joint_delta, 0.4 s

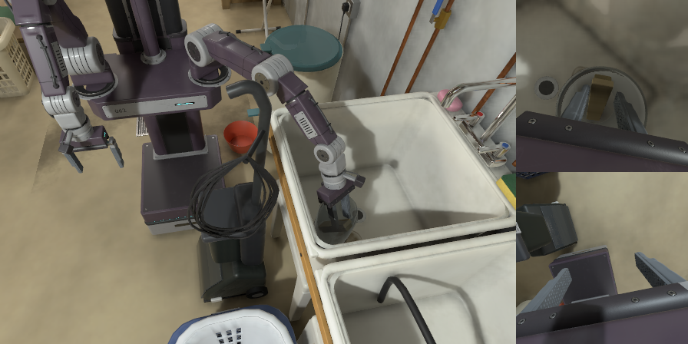R joints -1 17 135 0 27 1, 322 -183 743, 0 0 -100, 0 -100 0, 110. L joints 35 75 51 5 29 -8, 575 531 635, 37 21 -91, 50 -87 0, 43. Torso joints 483. Camera 1019 164 1567, -58 12 -81, 18 98 2

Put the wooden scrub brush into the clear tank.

L500448551500501500500
